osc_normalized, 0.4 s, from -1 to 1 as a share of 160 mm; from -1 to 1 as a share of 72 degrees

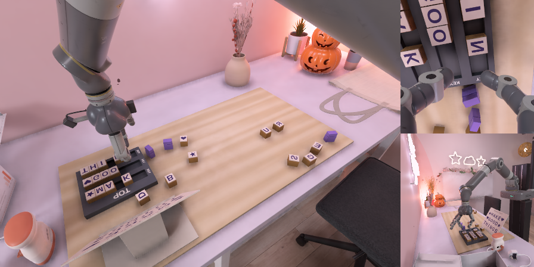R 734 136 79, 4 -3 -100, 94 -33 5, 34, tips 0 -30 176, 30 111 168, 0 27 179, -30 111 168. Base. Camera 244 214 510, 61 -44 -66, -62 -78 -5

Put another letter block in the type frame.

[-0.348, -0.413, 0.037, -0.041, 0.024, -0.514, 0.56, 0.000, -0.003, -0.006, 0.000, 0.045, -0.036, 0.000, 0.000, 0.000, 0.000, 0.045, -0.036, 0.000, 0.000, 0.000]
